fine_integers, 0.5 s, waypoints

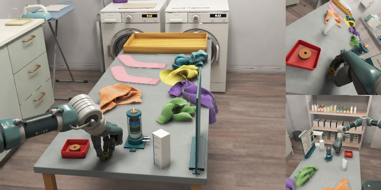R 517 -178 14, 0 -1 -100, 39 92 -1, 17, tips 15 30 124, 24 64 125, 6 61 125, -10 40 63, -21 39 57. Base. Camera 654 -1123 629, -1 91 -41, 100 -1 -5
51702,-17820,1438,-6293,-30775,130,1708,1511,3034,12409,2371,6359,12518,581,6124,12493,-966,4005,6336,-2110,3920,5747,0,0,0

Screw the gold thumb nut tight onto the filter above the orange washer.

51719,-17798,1553,-6294,-30779,135,208,1689,4725,11898,2266,5441,12329,574,5403,12203,-961,4005,5864,-2079,4002,5338,-1,-1,0
